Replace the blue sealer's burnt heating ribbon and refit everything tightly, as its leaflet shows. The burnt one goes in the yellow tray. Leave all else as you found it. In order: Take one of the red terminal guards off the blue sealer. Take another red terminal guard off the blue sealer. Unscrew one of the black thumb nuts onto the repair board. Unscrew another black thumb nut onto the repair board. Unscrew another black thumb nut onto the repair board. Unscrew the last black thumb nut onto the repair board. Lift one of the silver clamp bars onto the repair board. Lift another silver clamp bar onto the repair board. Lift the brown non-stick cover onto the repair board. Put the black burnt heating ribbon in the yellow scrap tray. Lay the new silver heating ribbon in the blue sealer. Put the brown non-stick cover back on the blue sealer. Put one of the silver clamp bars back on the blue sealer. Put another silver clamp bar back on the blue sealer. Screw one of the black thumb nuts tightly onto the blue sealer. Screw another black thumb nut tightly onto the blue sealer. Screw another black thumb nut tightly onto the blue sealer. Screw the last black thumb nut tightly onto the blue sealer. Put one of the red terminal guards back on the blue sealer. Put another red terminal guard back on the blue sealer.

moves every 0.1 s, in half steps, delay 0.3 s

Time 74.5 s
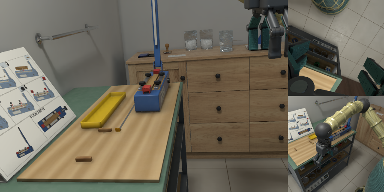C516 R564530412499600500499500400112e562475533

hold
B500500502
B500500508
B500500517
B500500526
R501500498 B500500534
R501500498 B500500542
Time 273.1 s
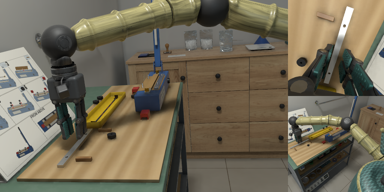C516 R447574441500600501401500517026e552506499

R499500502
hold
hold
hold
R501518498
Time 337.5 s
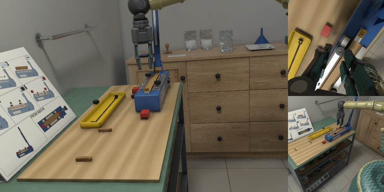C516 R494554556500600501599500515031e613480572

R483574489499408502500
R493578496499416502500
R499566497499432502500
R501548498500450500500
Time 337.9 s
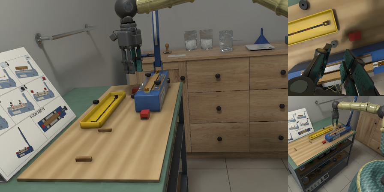C516 R483560547501600501554499584031e600492571

R501524498502474501500
R499508497
hold
hold
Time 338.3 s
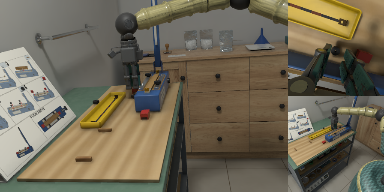C516 R483574547500600501510499599031e599499574

R498518499
R498536499
R498540499
R501530498
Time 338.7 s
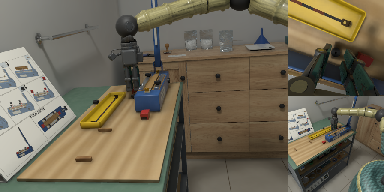C516 R482574547500600501509499600031e598499574

R501516498
hold
R500500500
R501500498500500500482
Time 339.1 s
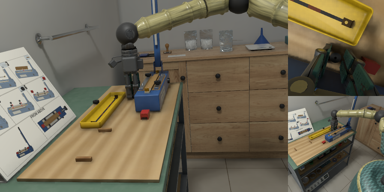C516 R482582547500600501509499600031e597502574

hold
hold
hold
hold
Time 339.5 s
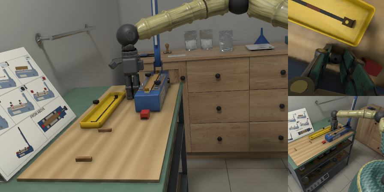C516 R482582547500600501509499600025e597502574

hold
R500486500500500500490
R500468500
R501440498
R500424496500496500500
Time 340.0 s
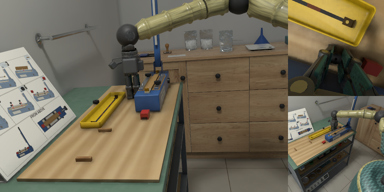C516 R482582547500600501509499600021e597502574

R501422494500478500500
R504434488500456500500
R507458483500430500500
R510480478501408498500
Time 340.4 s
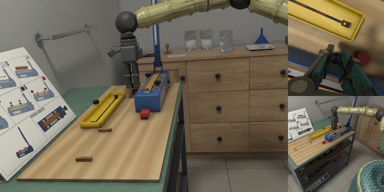C516 R482568546499600501506499600021e599497573

R511494476501398498500
R512498474498396499500
R512500474498396499500
R511500476500398500500
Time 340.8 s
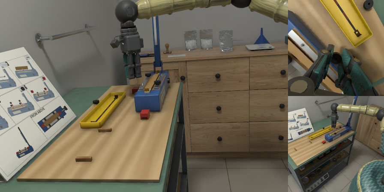C516 R484560542500600501441499581021e600497574

R512500474500398500500
R512500474501398498500
R512500474501398498500
R512500474500396500500
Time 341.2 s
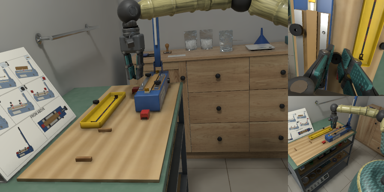C516 R486560537499600501403499525021e601500576

R511500476498398499500
R512500474498398499500
R512500474500398500500
R511498476500398500500
